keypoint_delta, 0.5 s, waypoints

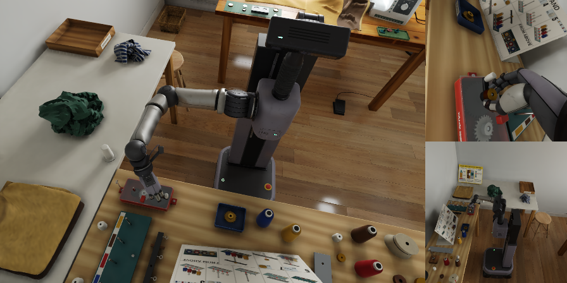R -157 897 352, 1 100 0, 49 0 -87, 21, tips 13 23 105, 20 56 105, 5 56 105, -8 33 54. Base. Camera 1728, 5 83 55, 100 -6 0

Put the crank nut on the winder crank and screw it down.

R502500501524500485474500513t502521493i498490497m499491496r500500498 B500500500
